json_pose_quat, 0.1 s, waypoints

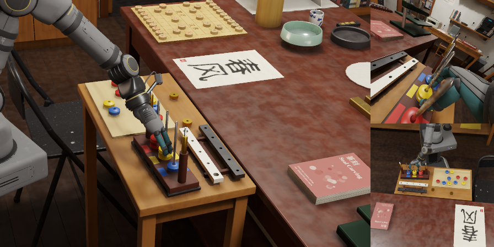R 402 -277 68, 31 -11 -94, -33 -94 0, 40, tips 13 13 104, 20 66 106, 6 65 105. Base. Camera -472 -1236 944, 60 60 -53, 74 -67 6
{"arm": {"position": [0.402, -0.277, 0.068], "rotation": [0.026, 0.972, -0.167, 0.166], "gripper": 0.040, "thumb": [0.013, 0.013, 0.104], "index": [0.020, 0.066, 0.106], "middle": [0.006, 0.065, 0.105]}, "base": [0.000, 0.000, 0.000]}

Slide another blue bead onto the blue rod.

{"arm": {"position": [0.374, -0.256, 0.088], "rotation": [0.028, 0.972, -0.166, 0.161], "gripper": 0.044, "thumb": [0.013, 0.012, 0.104], "index": [0.020, 0.068, 0.105], "middle": [0.006, 0.068, 0.105]}}
